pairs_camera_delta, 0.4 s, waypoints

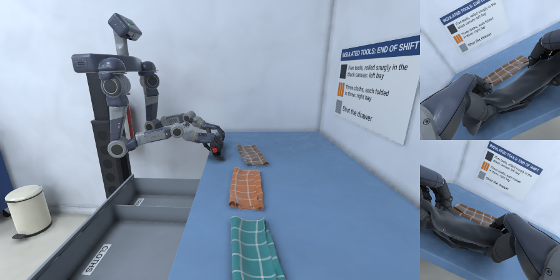R 33 49 1209, 49 75 45, 87 -43 -23, 23, tips 15 29 123, 22 69 126, 4 65 124, -12 63 122, -27 65 109. L 48 7 1344, 38 93 -2, -90 37 22, 18, tips 15 -33 124, 21 -66 125, 4 -66 125, -13 -73 121, -27 -65 109. Base. Camera 1282, -4 -95 -30

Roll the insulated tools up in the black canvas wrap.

R: position x=+4 y=-1 z=-2 rotation rx=+0.1 ry=+0.3 rz=+0.2 grip=-14 thumb thumb_x=+2 thumb_y=+12 thumb_z=-3 index index_x=-1 index_y=-9 index_z=-2 middle middle_x=+0 middle_y=+1 middle_z=+0 ring ring_x=+0 ring_y=+0 ring_z=+0 little little_x=+0 little_y=-1 little_z=+0 | L: position x=+3 y=+0 z=-2 rotation rx=-0.1 ry=-0.1 rz=+0.3 grip=+2 thumb thumb_x=+0 thumb_y=+2 thumb_z=+0 index index_x=+0 index_y=+0 index_z=+0 middle middle_x=+0 middle_y=+0 middle_z=+0 ring ring_x=+0 ring_y=-1 ring_z=+0 little little_x=+0 little_y=+1 little_z=+0 | base forward=+0 left=+0 turn_left=+0.0
